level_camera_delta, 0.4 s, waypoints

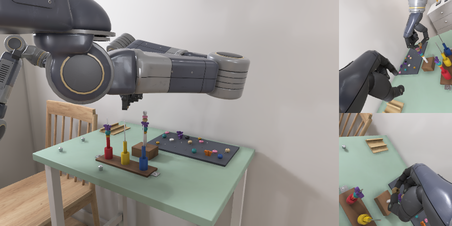R -141 212 821, 1 100 3, 1 -3 100, 4, tips 18 33 106, 18 59 108, 7 45 62, -10 43 56, -22 41 51. L -340 149 901, 44 90 4, -90 44 -8, 14, tips 15 -27 125, 15 -68 126, 6 -44 74, -10 -40 66, -22 -39 60. Base. Camera 391, 1 26 97, 100 -2 0

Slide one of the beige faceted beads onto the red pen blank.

R439507482499498501496t500505498i501493497m500500500r500500500l500500500 L499500500500500500499t500500500i500500500m500501500r500500500l500500500
